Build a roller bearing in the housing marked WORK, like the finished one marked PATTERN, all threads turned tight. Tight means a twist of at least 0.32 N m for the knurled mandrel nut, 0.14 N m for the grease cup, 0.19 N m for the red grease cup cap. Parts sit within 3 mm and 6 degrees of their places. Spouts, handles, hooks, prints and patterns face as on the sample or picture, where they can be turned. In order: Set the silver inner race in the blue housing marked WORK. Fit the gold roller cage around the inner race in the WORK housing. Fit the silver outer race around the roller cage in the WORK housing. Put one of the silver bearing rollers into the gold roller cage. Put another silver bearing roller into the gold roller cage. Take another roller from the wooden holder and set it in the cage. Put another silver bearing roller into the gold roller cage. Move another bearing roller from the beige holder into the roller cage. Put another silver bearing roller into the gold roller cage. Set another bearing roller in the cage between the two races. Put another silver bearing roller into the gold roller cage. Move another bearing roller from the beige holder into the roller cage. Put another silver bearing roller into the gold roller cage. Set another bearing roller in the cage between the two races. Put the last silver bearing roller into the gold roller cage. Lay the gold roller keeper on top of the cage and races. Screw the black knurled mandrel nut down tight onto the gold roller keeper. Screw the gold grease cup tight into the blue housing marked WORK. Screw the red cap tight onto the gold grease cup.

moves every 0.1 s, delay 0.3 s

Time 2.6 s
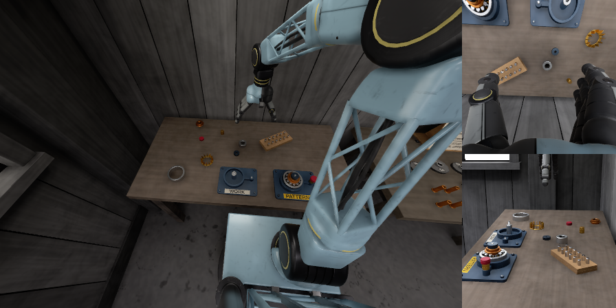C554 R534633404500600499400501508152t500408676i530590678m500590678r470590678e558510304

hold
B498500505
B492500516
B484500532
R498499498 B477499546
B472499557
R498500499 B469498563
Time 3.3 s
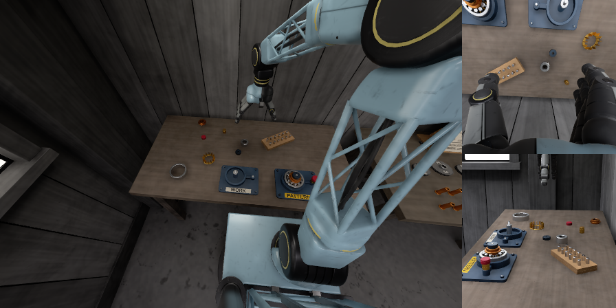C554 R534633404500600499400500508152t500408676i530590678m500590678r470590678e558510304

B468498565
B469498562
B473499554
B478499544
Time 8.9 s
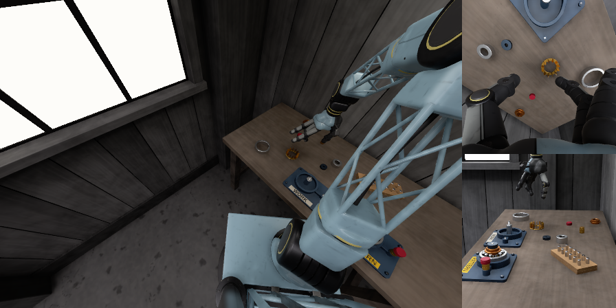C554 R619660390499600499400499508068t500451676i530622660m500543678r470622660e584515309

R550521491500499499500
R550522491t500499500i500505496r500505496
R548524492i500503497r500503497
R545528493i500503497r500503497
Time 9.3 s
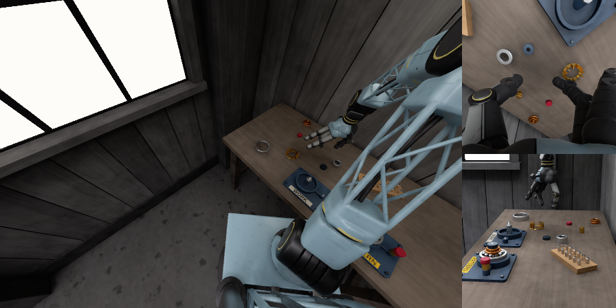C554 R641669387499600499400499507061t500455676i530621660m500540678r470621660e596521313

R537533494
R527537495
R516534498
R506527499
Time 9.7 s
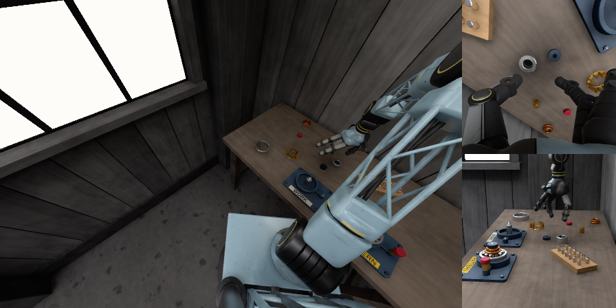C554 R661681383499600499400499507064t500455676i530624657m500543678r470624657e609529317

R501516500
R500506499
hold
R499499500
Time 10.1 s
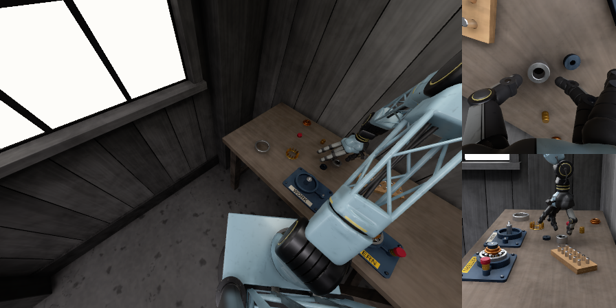C554 R667694382499600499400499507064t500455676i530625657m500543678r470625657e618537322

hold
hold
R500507499
R500515499
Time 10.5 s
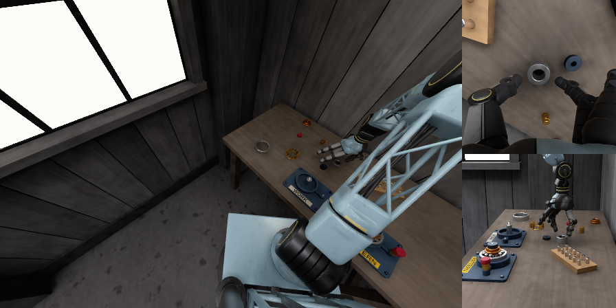C554 R667695382500600499400500507064t500455676i530625657m500543678r470625657e619538323

R500518499
R499515500501501500500
R499508500
R500502500500500500500
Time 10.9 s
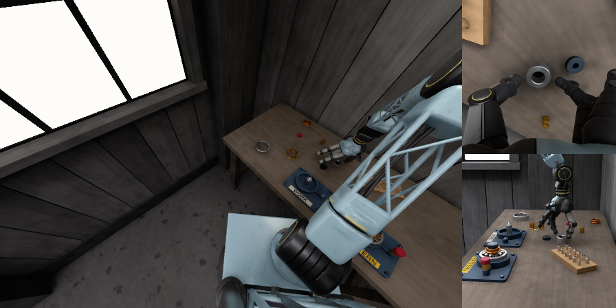C554 R667699382500600499400500507064t500455676i530625657m500543678r470625657e620540324

R500500500
Rt500502500m500499500
Rt500505500m500495500
Rt500509500m500492500
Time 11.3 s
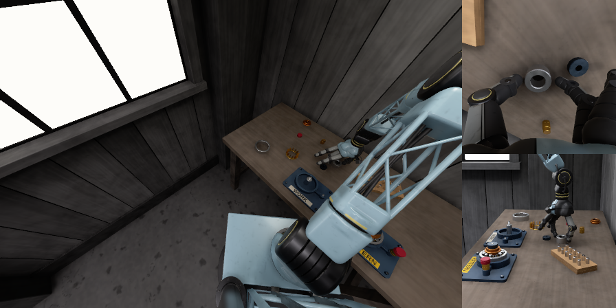C554 R666702382500600499400500507064t500455676i530625657m500543678r470625657e622542325

Rt500511500m500489500
Rt500501500m500499500
Rt500506499i500497503m500491498r500497503
Rt500516495i500493506m500475492r500493506
Rt500527491i500493506m500460484r500493506
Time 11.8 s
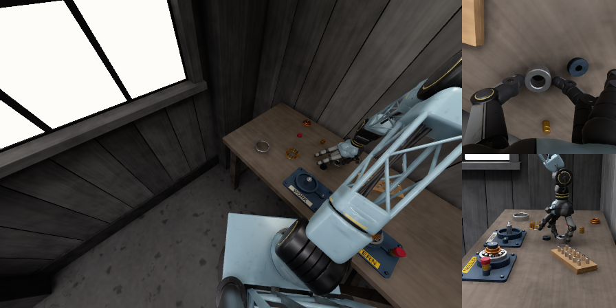C554 R666702382500600499400500507051t500461676i530625657m500536678r470625657e622542326

R500498500t500528490i500492506m500460483r500492506
R500492500t500531490i500492506m500457482r500492506
R499485499t500530490i500492506r500492506e492491496
R494478496i500492505r500492505
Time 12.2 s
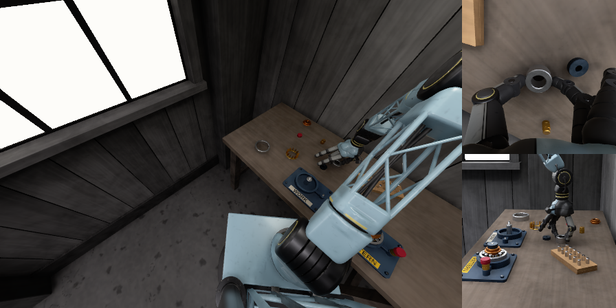C554 R666702382500600499400500507047t500463675i530619662m500533677r470619662e622542326

R486475492i500492505r500492505
R475476486i500492505r500492505
R466479480i500492505r500492505
R460482476
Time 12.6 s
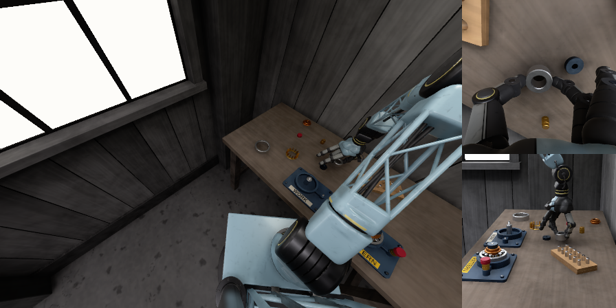C554 R666698382500600499400500507046t500464675i530611668m500534677r470611667e618538324

R458483475
R458484474
R457484474
R457484475
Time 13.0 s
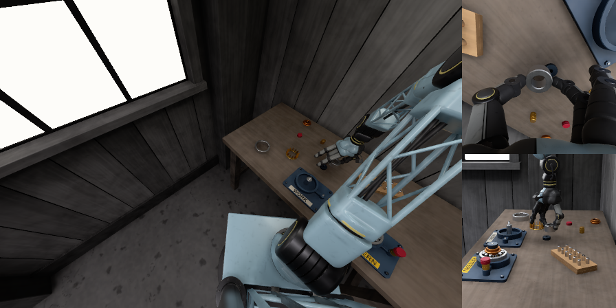C554 R652688373500600500400500507046t500464675i530601674m500534677r470601674e609528316

R457484476
R457485476
R458486475
R461490477
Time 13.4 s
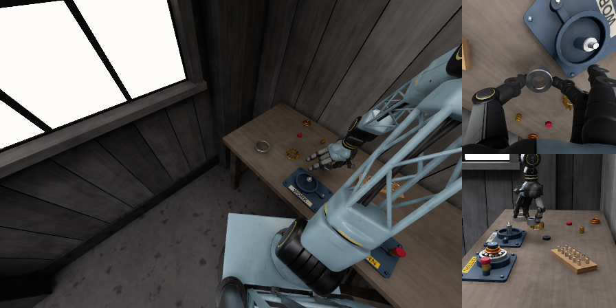C554 R634681362500600500400500507046t500464675i530600675m500534677r470600675e596517306

R467497480
R479506488
R490512495
R498509499
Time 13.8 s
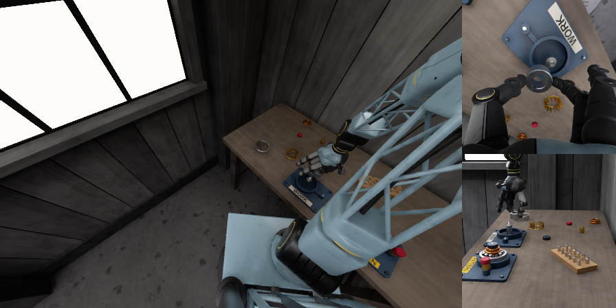C554 R616676352501600500400501507046t500464675i530600675m500534677r470600675e583510296

R500503500
hold
hold
R500506500500500501500
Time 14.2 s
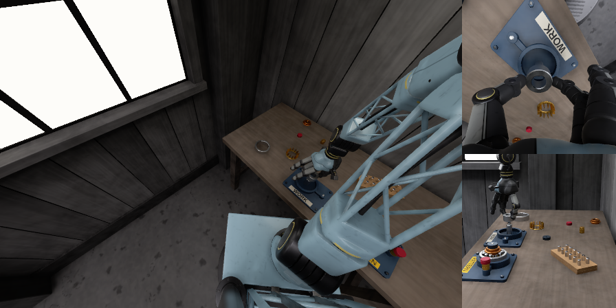C554 R610680348500600499400500507046t500464675i530600675m500534677r470600675e582510296

R500513500
R501513500499500501500
R500509500
R500507499
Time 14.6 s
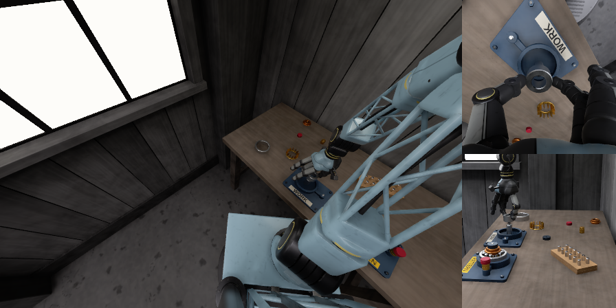C554 R610680349500600499400500507046t500464675i530600675m500534677r470600675e583511297

R500509499
R500511500
R500513500
R499514500
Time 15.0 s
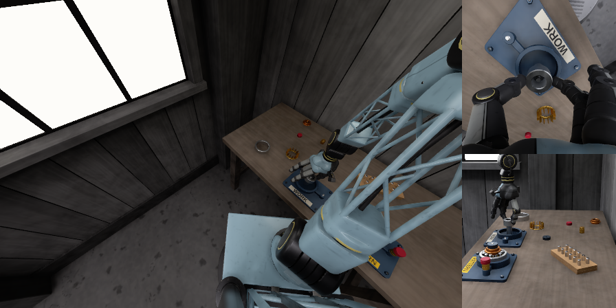C554 R610685349499600499400499507046t500464675i530600675m500534677r470600675e587513302

R499514500
R500514500
R499514499
R499515500
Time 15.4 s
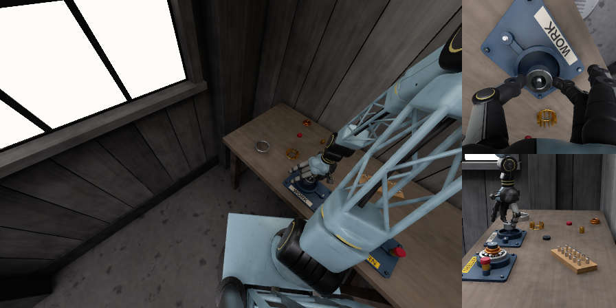C554 R610690349499600499400499507046t500464675i530600675m500534677r470600675e589515306

R500515500
R500514500
R499512500
R499510499
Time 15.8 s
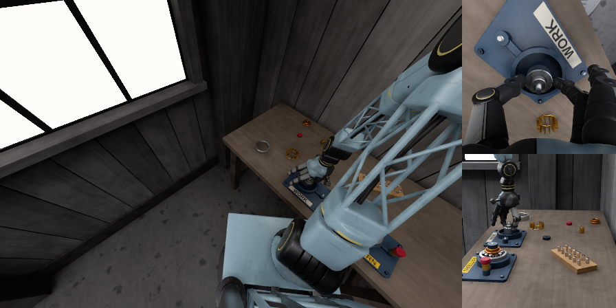C554 R610695349499600499400499507046t500464675i530600675m500534677r470600675e592518311

hold
hold
R499506500t500515497m500477494
R499502500t500499500m500499500
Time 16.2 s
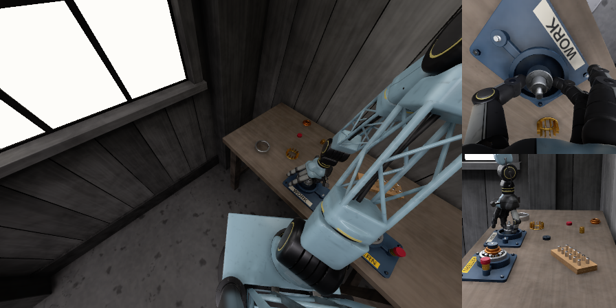C554 R610698349499600499400499507046t500464675i530600675m500534677r470600675e594520314

R499502500m500500501
hold
Rt500501500m500501500
Rt500500499
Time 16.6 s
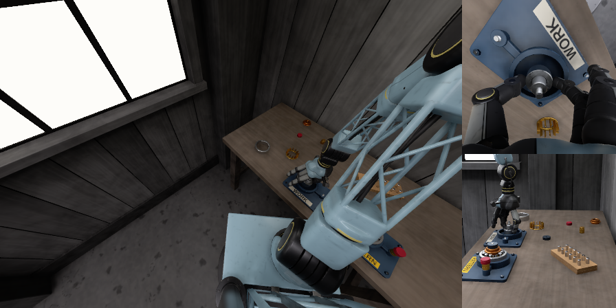C554 R610698349499600499400499507048t500463675i530600675m500534677r470600675e593519313

Rt500496500i500502499m500505499r500502499
Rt500494501i500513492m500507500r500513492
R500500500t500493501i500518488m500505500r500515491
Rt500496501i500518487m500503501r500514490
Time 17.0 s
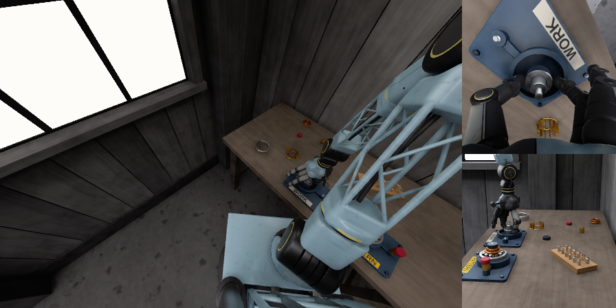C554 R610698349499600499400499507052t500461675i530600675m500536677r470600675e593520313

R501500499t500496501i500512490r500511491
Rt500496501i500508493m500503501r500509492
Rt500495501i500505496m500503501r500508493
Rt500494501m500503501r500505496
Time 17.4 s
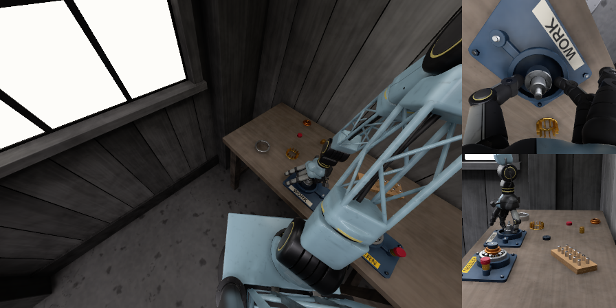C554 R610698348499600498400499507059t500458675i530618663m500540677r470614665e594520313

Ri500502499r500503498
Rt500493501m500504501
R501499500
R501491500t500489501m500509501e492495493
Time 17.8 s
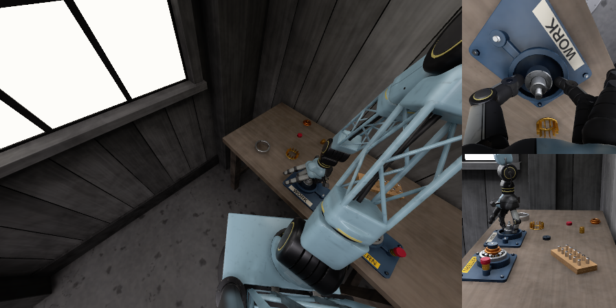C554 R610698348499600499400499507059t500458675i530624657m500541678r470623658e594520313

R500482502t500484500m500513500e487490486
R498477514500499500500t500480499m500512499e486490487
R497478529t500489499e487494496
R495487543500498500500t500497500m500503500
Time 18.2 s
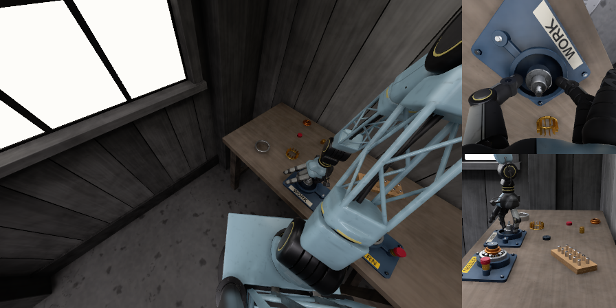C554 R610695348498600498400499507069t500453676i530624658m500546679r470625657e592519312

R493495552500497500500t500503500
R493500555500497500500
R493500555501497499500
R493500554501497499500
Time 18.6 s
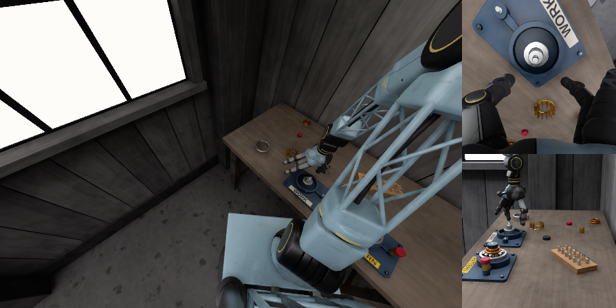C554 R608688362499600499400499505091t500440676i530624658m500555678r470625657e587516310

R493501554
R495506550501498500500
R495510542501498500500
R497515526
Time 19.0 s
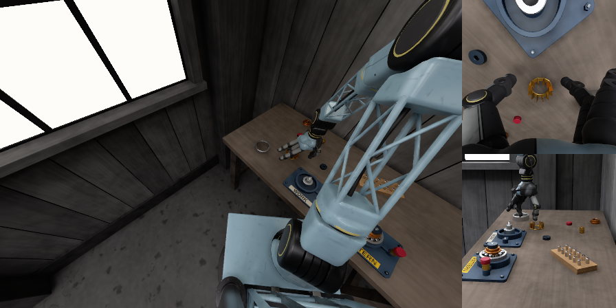C554 R606688386500600498400500501089t500443676i530624658m500555678r470625657e587522322

R499517511
R501511502
hold
R500500499
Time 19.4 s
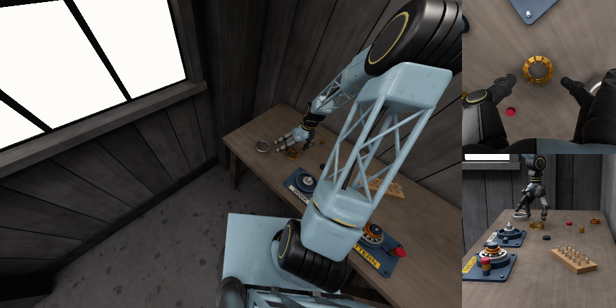C554 R603692401500600498400500499089t500443676i530624658m500555678r470625657e587530333

hold
R500502500500499500500
R501507500
R502514500
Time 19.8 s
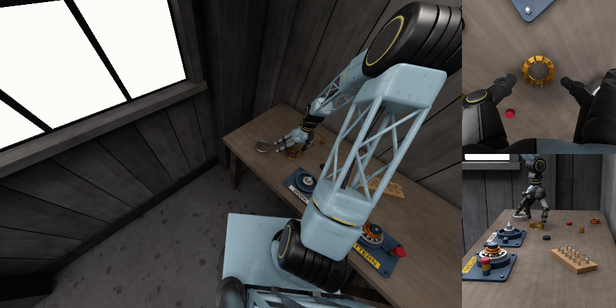C554 R604695401500600499400500499089t500443676i530624658m500555678r470625657e588532335

R502516499
R501514499
R500508499
R500503500
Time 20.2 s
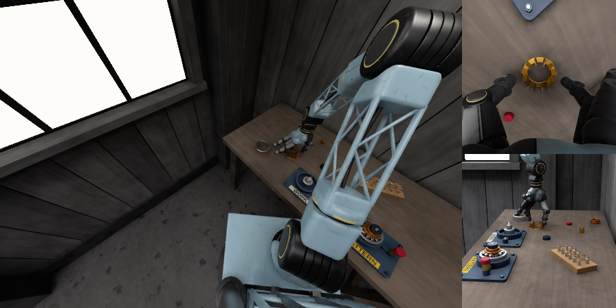C554 R604699401500600499400500498089t500443676i530624658m500555678r470625657e589533337

hold
Rt500502500m500499499
Rt500505500m500495499
Rt500509500m500492500
Rt500511500m500490500
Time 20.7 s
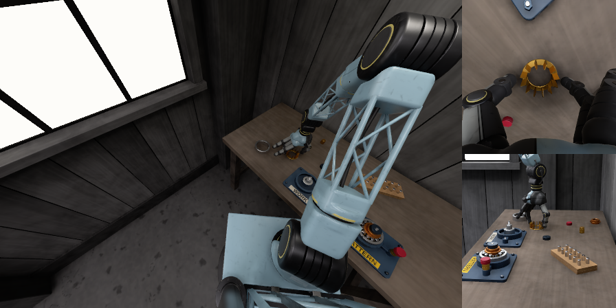C554 R604702401500600499400500498088t500443676i530624658m500555678r470625657e590536339

Rt500511500m500489500
Rt500504500i500500499m500494500
Rt500507499i500497503m500487498r500496503
Rt500512498i500494505m500480496r500492506
R500499500t500513498i500492506m500479496r500493506
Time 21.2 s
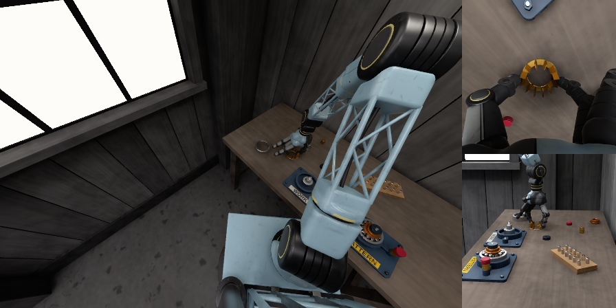C554 R604702401500600499400500498069t500453676i530624658m500545678r470625657e590536339

R500492500t500516497i500492506m500477495r500492506
R500484499t500516497i500492506r500492506
R500475495i500492505m500479496r500492506e491484485
R501470488500499500500t500514498i500492505m500482496r500492505e491480478
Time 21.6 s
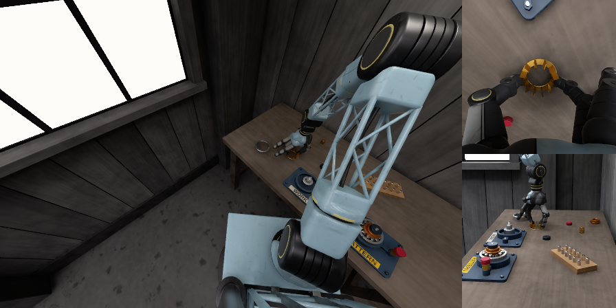C554 R604702401500600499400500498060t500456675i530617664m500539677r470618662e590536339

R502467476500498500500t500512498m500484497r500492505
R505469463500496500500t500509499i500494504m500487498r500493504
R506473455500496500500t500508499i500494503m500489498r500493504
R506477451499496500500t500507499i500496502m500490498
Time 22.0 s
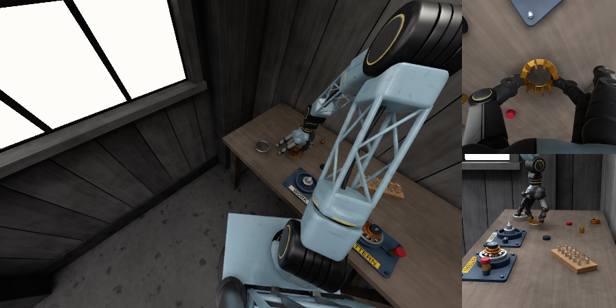C554 R604695400500600499400500498059t500457675i530608670m500539678r470611668e587530333

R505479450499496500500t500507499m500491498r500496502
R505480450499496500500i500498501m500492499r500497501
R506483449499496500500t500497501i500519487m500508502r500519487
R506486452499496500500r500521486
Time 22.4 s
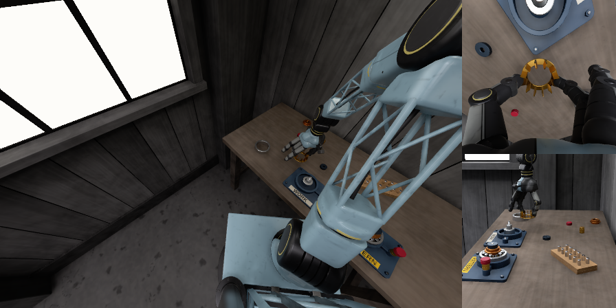C554 R607681381500600500400500492058t500457675i530600674m500538678r470601674e585518315

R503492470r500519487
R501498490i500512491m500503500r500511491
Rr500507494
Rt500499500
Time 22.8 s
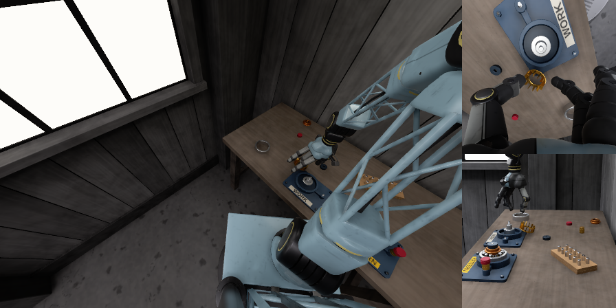C554 R609673360500600500401500485053t500460675i530613666m500537678r470613666e581510297

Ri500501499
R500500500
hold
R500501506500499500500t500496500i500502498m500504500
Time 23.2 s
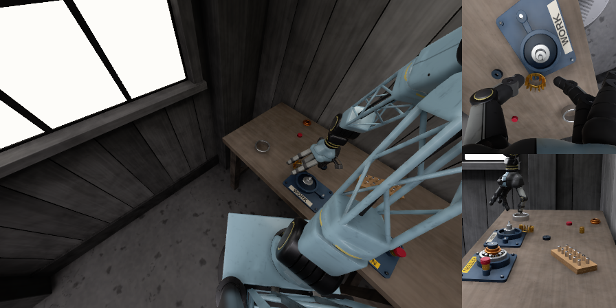C554 R609673357500600499401500485058t500459676i530625657m500540678r470624657e581510295

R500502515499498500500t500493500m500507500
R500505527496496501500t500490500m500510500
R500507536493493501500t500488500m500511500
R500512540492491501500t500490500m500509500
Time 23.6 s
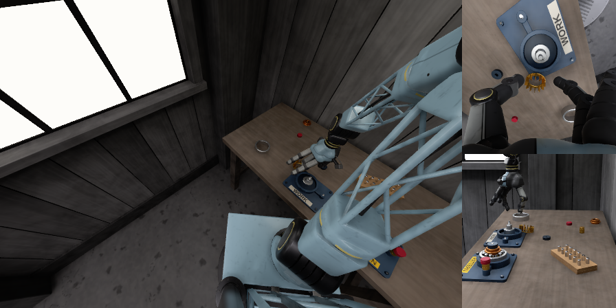C554 R609673358500600499401500484059t500458676i530623659m500541678r470624657e581510296

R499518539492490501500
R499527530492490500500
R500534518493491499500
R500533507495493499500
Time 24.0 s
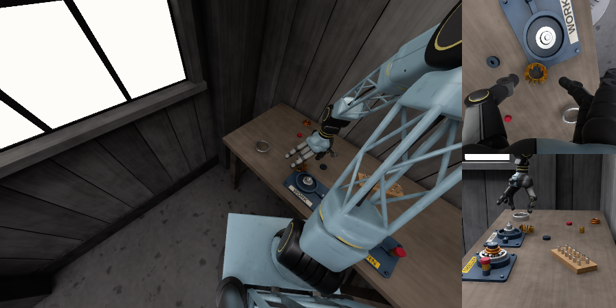C554 R609676372499600490403497475082t500446676i530623659m500552678r470624657e586516310

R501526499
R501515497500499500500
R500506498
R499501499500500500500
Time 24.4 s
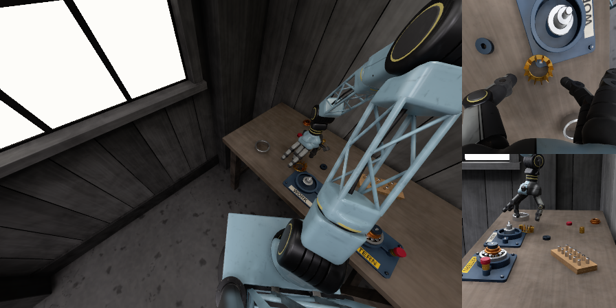C554 R609688380501598480407494464087t500443676i530623659m500554678r470624657e592527328

hold
hold
R500504499
R500511498501501500500
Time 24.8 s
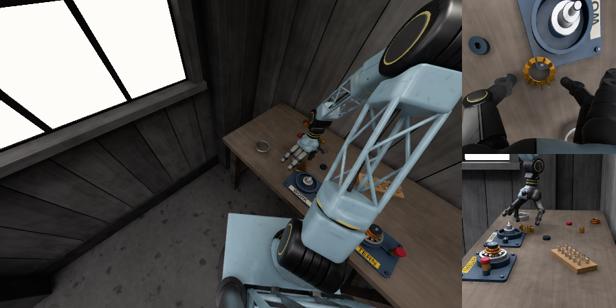C554 R609693379501598479408493462088t500443676i530623659m500554678r470624657e593530330

R500515498
R500514498
R500510498
hold
